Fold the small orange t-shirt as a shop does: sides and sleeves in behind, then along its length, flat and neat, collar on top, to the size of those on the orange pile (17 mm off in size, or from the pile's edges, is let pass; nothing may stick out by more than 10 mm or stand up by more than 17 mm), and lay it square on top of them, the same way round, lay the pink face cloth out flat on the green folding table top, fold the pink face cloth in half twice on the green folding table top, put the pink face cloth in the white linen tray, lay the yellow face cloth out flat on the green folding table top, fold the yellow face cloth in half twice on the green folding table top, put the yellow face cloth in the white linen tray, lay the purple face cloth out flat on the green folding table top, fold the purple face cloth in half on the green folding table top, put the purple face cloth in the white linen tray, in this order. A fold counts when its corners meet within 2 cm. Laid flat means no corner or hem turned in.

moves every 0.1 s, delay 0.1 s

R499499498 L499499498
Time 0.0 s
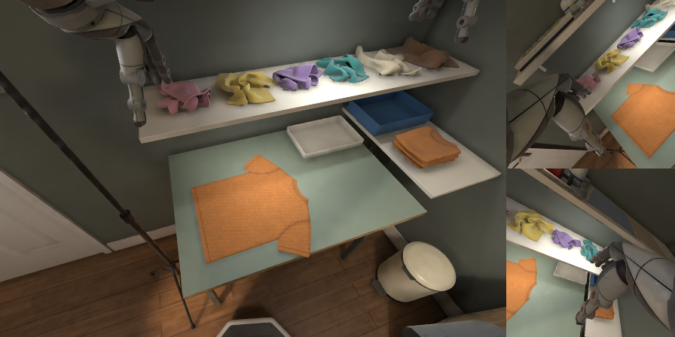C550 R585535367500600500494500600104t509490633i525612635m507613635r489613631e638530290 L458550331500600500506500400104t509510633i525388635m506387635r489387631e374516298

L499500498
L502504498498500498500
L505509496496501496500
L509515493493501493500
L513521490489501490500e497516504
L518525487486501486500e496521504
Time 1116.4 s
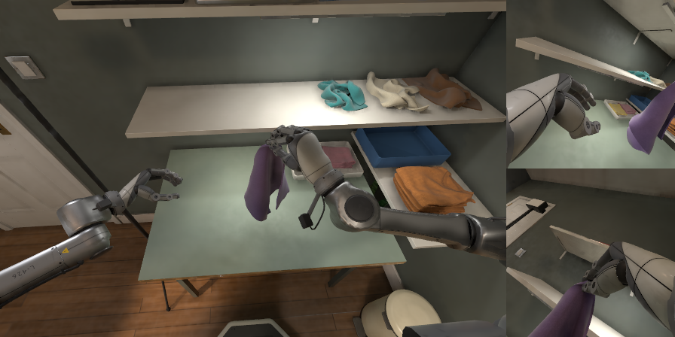C550 R511591347447541574476409533000t516539636i525554635m507556637r489551631e629599285 L440636346586549514506517402033t515474634i525425636m507425635r489424631e356599240

Rt502518494
Rt502518494
Rt502518494
Rt502518494
Rt502518494
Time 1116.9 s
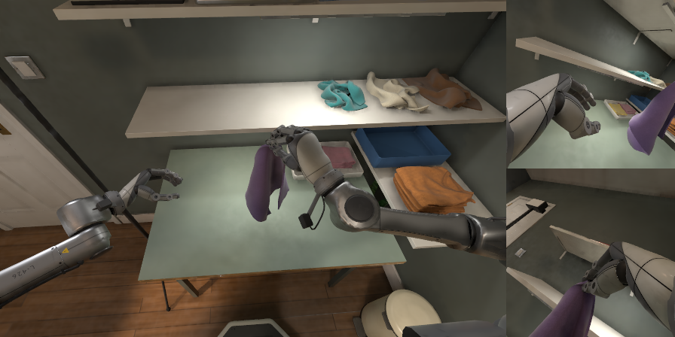C550 R511591347447541574476409533000t516539636i525553635m507556637r489551631e629599285 L440636346586549514506517402033t515474634i525425636m507425635r489424631e356599240

Rt502518494
Rt502518494
Rt502518495
Rt502518495
Rt502518494
Rt502518494
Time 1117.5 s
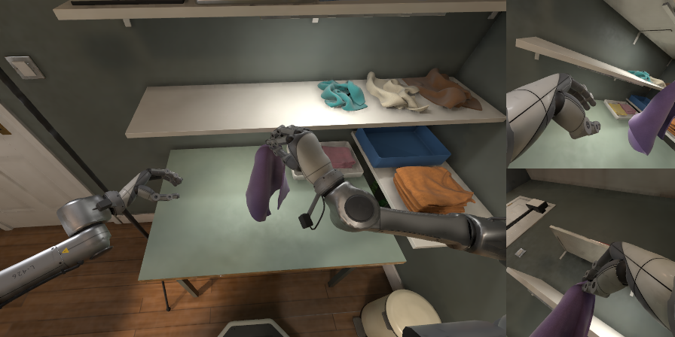C550 R511591347447541574476409533000t516539636i525554635m507556637r489551631e629599285 L440636346586549514506517402033t515474634i525425636m507425635r489424631e356599240

Rt502518494
R500499498500499500500t502518494e496516489
Rt502518494e491532477
Rt502518494e487537473
Rt502518494e484536473
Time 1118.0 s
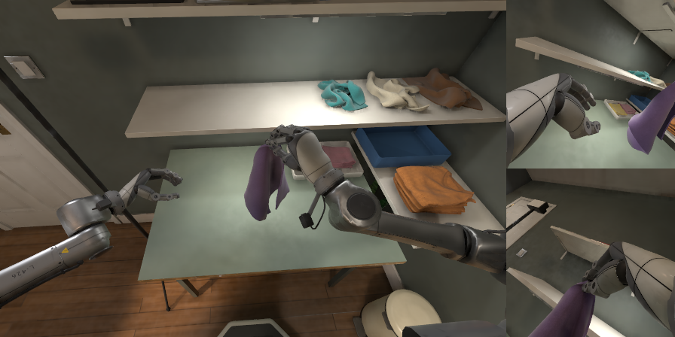C550 R511591347447541574476409534000t516539636i525553635m507556637r489551631e628605280 L440636346586549514506517402033t515474634i525425636m507425635r489424631e356599240

Rt502518494e481535473
Rt502518494e479532474
R501499499500498500500t502518495 L501500499500500499500
R502498499500496500500t502518495 L502500498499500498500
R502498500499493499500t502518494 L504501497499501497500
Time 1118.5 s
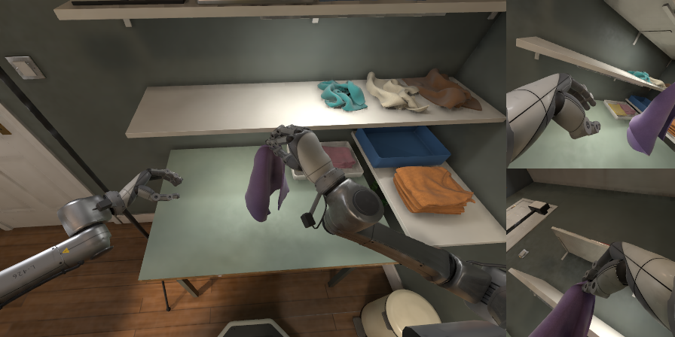C550 R511591347445542572475409533000t516539636i525553635m507556637r489551631e620620268 L441637346587548514506517402033t515474634i525425636m507425635r489424631e356600240

R503498500498490498500t502518494 L505502497499501497500
R502497500497488498500t502518494 L505502497499501496500
R502497500498488498500t502518494 L505502497499501496500
R502497499498489498500t502518494 L504502497499502496500
R502497499498489498500t502518495 L504502497499502495500
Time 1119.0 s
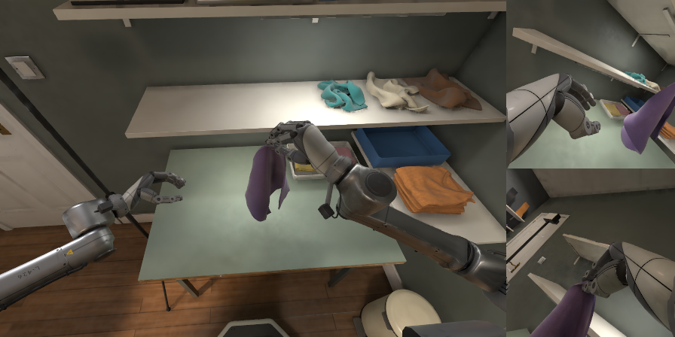C550 R511591347435546560466411531000t516539636i525553635m507556637r489551631e626613270 L442638345590543511505515401033t515474634i525425636m507425635r489424631e356600240

R501497499499489498500t502518495 L504502497499501495500
R502497500499489498500t502518495 L505503496499501496500
R502497500498488498500t502518494 L505503496499501496500
R501498499499488498500t502518494i498491497 L505502497499502496500
R501498499499489499500t502518494 L505502497499502496500
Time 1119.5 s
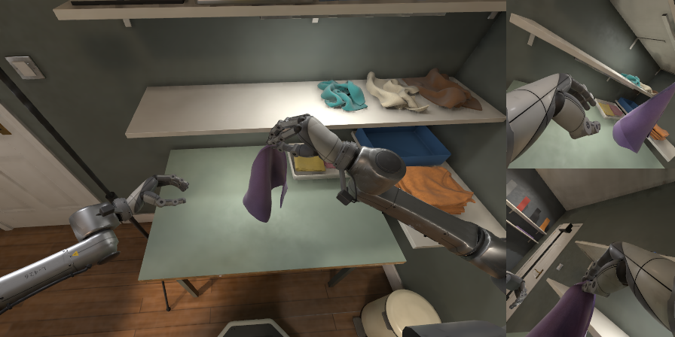C550 R511590347426551544456414525000t516539636i525554635m507556637r489551631e629608273 L445639343593535508504512401033t515474634i525425636m507425635r489424631e357601242

R501497500499489499500t502518494 L504502497499501496500
R501497499499489498500t502517494 L504502496499501496500e500499507
R501498498499489498500t502517494 L505502496499502496500e499498508
R501498499499489498500t502518494 L505503497499502496500e501500507
R501498499500489498500t502518495 L505503497499501495500e502501507
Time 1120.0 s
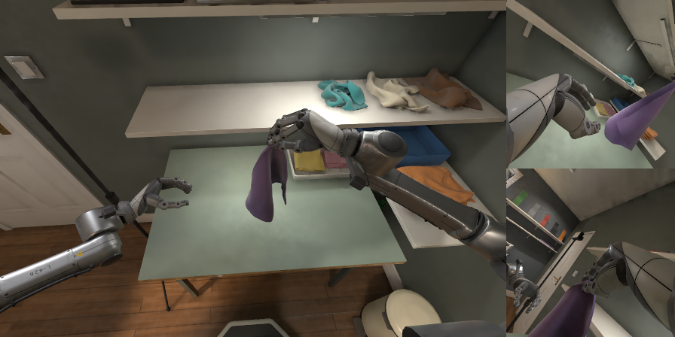C550 R511589346419554524449416516000t517539636i525554636m507555637r489551631e629605278 L448640342596527504501510401033t515474634i525425636m507425635r489424631e357601245

R501498498500489498500t502518495 L504502497498501495500e502501506
R500498498499489498500t502518495 L504502496498502496500
R500498498499488497500t502517494 L505502496499502496500
R500497498500488497500t502517494 L505503497499501496500
R501497498500489497500t502517494 L505502497499501496500
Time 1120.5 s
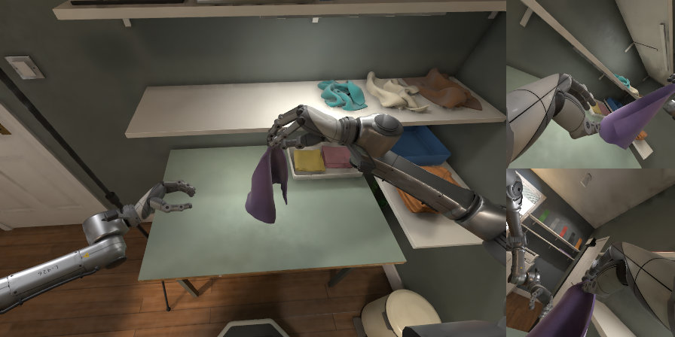C550 R511588345418558506443418504000t517539636i525554636m507555637r489551631e627600286 L450642340598519501499507400033t515474634i525425636m507425635r489424631e358602247

R501498497500489496500t502518495 L505502497499502496500
R500498497500489496500t502518495 L504502497499502496500
R500498498500489497500t502518495 L504502497499501495500
R500498497500488497500t502517494 L505503496499501495500
R500498498501488497500t502517494 L505502496499501496500
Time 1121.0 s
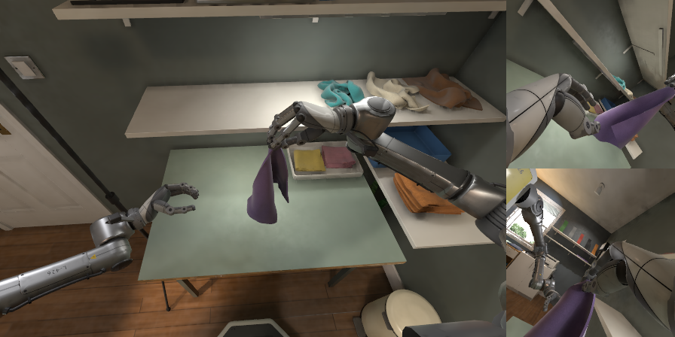C550 R512588343422562491439421493000t517539636i525554636m507555637r489551631e625595294 L452643339599511498497505400033t515474634i525425636m507425635r489424631e359603249

R499498498501489497500t502517494 L505502497499502496500
R499498498501489498500t502518495 L505503497499502496500
R500498498501489498500t502518495 L505502497499501496500
R500498498501489497500t502518495 L505502496499501496500
R500498498501489497500t502517494 L505502496499502496500
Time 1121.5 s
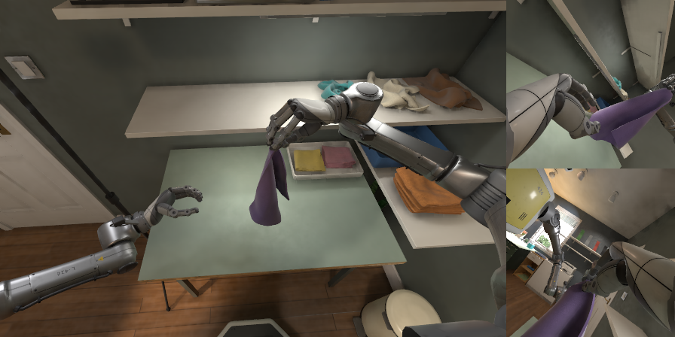C550 R512588342429566474438425477000t517540636i525554636m507555637r489551631e620590303 L455645337600502495495503400033t515474634i525425636m507425635r489424631e361605251

R499498498501489497500t502517494 L505502497499502495500
R499498498501489497500t502517494 L505503497499501495500
R500498499501488498500t502518494 L504503497499501496500
R499499498501488498500t502518495 L504503496499502496500
R499499498502489497500t502518495 L505502496499502496500
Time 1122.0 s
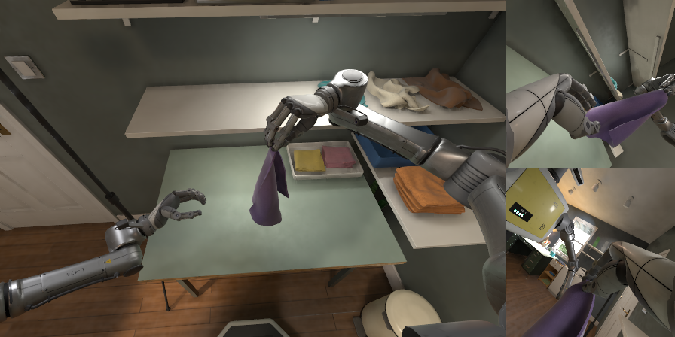C550 R512587341439569461442428462000t517539636i525554636m507555637r489551631e613586312 L458646336599493492492502400033t515474634i525425636m507425635r489424631e363608253

R499498498502489497500t502518495 L506502497499501496500
R499498498502488498500t502517494 L505502497499501496500
R500499498502489498500t502517494 L505502497499501496500
R500498498502491498500t502517494 L505502497499501496500
R500498498502493498500t502518494 L503501497499501497500
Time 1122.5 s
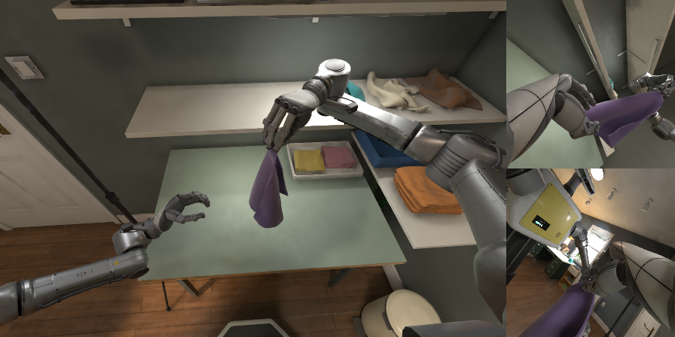C550 R512587340451573452448432449000t517539636i525554636m507555637r489551631e605582319 L460648335598485490490501400033t515474634i525425636m507425635r489424631e366611255

R500499498501494499500t502518495 L502500498499501498500
R500499498t502518495
Rt502518495
R501499499500500499500t502517494
Rt502517494 L501499498
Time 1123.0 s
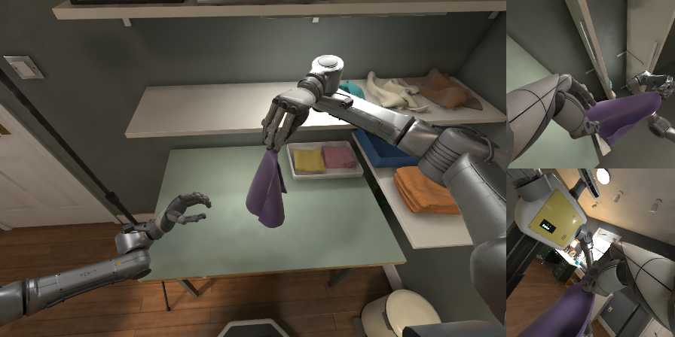C550 R512587340456574450451433444000t517540636i525554636m507555637r489551631e601580322 L461648334598482489489500401033t515474634i525425636m507425635r489424631e367611256

Rt502517494
Rt502518494
Rt502518494
Rt502518494
Rt502518494
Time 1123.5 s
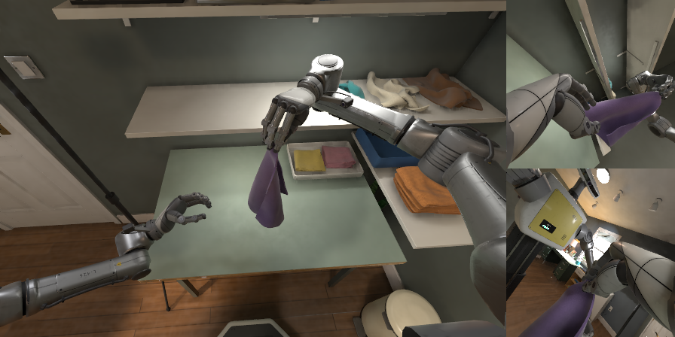C550 R512587340456574450451433444000t517539636i525554636m507555637r489551631e601580322 L461648334598482489489500401033t515474634i525425636m507425635r489424631e367611255

Rt502518494 L501499499
Rt502518494
Rt502518494
Rt502518494
Rt502518494
Rt502518494
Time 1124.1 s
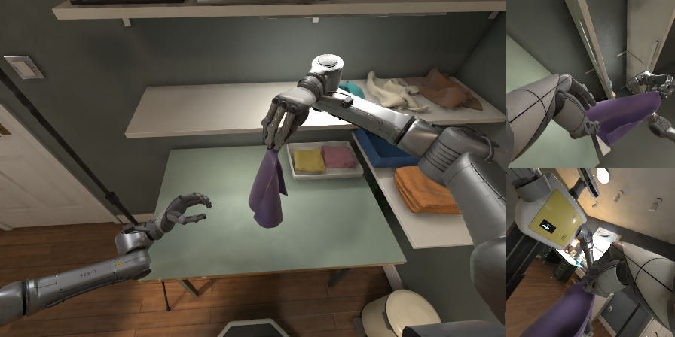C550 R512587340456574450451433444000t517539636i525554636m507555637r489551631e601580322 L461648334598482489489500401033t515474634i525425636m507425635r489424631e367612255

Rt502518494
Rt502518494
Rt502518494
Rt502518494
Rt502518494
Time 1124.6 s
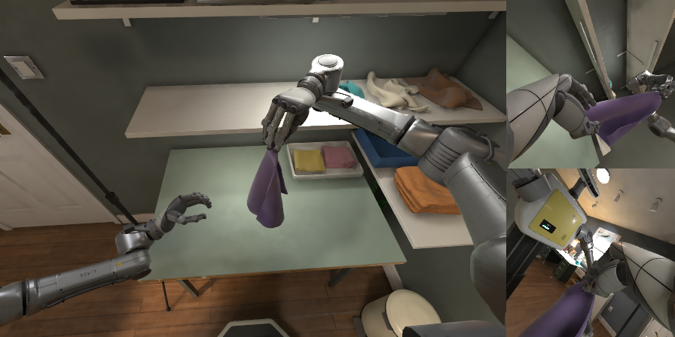C550 R512587340456574450451433444000t517539636i525554636m507555637r489551631e601580322 L461648334598482489489500401033t515474634i525425636m507425635r489424631e367612255

Rt502518494
Rt502518494
Rt502518494
Rt502518494
Rt502518494 L501499499t500499500i500502500m500502500
Rt502518494 L506500499500502500500t500497500m500501500r500502500
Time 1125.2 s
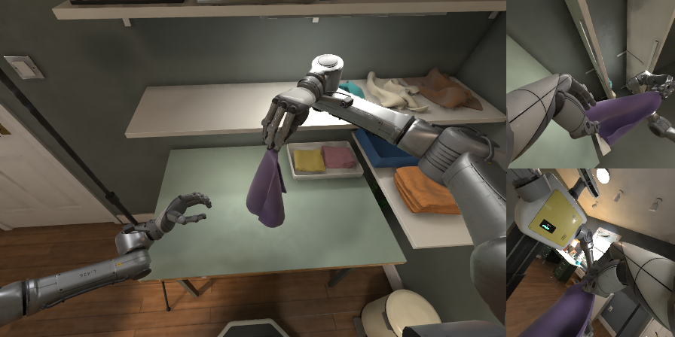C550 R512587340456574450451433444000t517539636i525554636m507555637r489551631e601580322 L461648334598482489489500401033t515474634i525425636m507425635r489424631e367612255

Rt502518494 L512500499500504500500t501493499i500504499m500502499
Rt502518494 L518501499500506500500t500498500i500501500m500501500
Rt502518494 L522501498500508500500
Rt502518494 L524501498500508499500
Rt502518494 L525501498500508499500
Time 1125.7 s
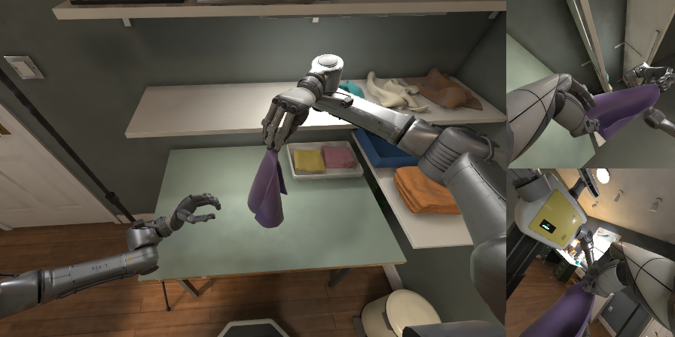C550 R512587340456574450451433444000t517539636i525554636m507555637r489551631e601580322 L469648334596482479479500402027t515470634i525428636m507427635r489426631e370612262

Rt502518494 L524501497500507500500
Rt502518494 L524501497500506500500
Rt502518494 L524501497500506500500
Rt502518494 L524501497500506500500
Rt502518494 L524501497500505499500
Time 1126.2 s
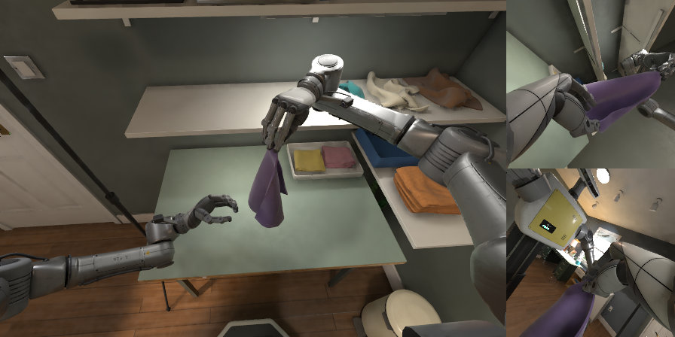C550 R512587340456574450451433444000t517539636i525554636m507555637r489551631e601580322 L481650332593480468468500405027t515471634i525427636m507427635r489426631e377615271

Rt502518494 L524500496500504499500
Rt502518494 L519500497500503500500
R500499498t502518494 L512500497500502500500
Rt502518494 L506500498
Rt502518494
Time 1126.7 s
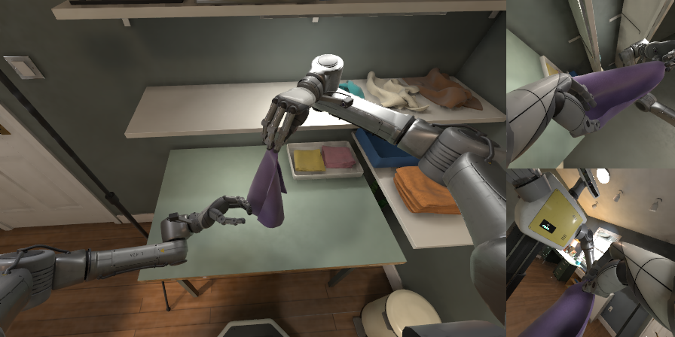C550 R511587340456574450451433444000t517539636i525554636m507555637r489551631e601580322 L492650331590479462461500408027t515471634i525427636m507427635r489426631e384618276

Rt502518494
Rt502518494
Rt502518494
Rt502518494
Rt502518494
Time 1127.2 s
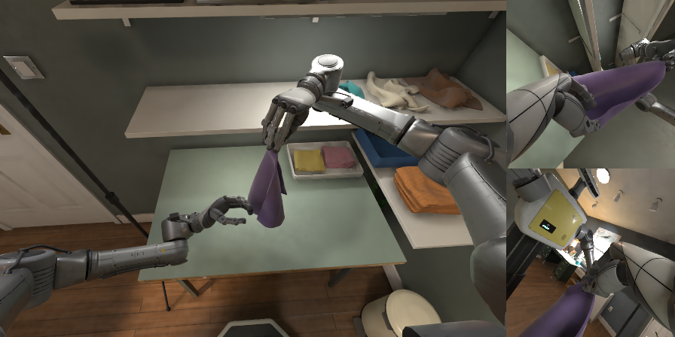C550 R512587340456574450451433444000t517539636i525554636m507555637r489551631e601580322 L492650331590479462461500408027t515471634i525427636m507427635r489426631e384618276

Rt502518494
Rt502518494
Rt502518494
Rt502518494
Rt502518494
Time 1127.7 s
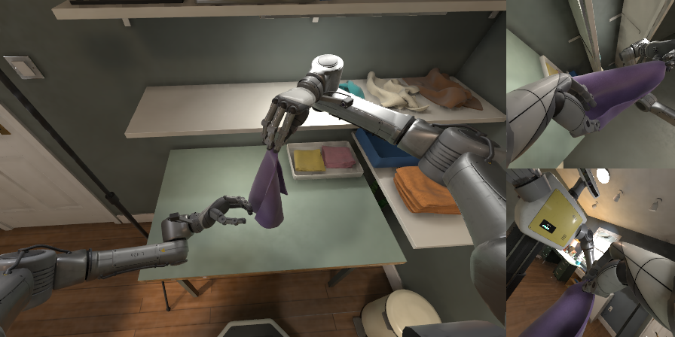C550 R512587340456574450451433444000t517539636i525554636m507555637r489551631e601580322 L492650331590479462461500408027t515471634i525427636m507427635r489426631e384618276

Rt502518494
Rt502518494
Rt502518494
Rt502518494
Rt502518494 L501498498
Rt502518494 L503498498
Rt502518494 L506497497
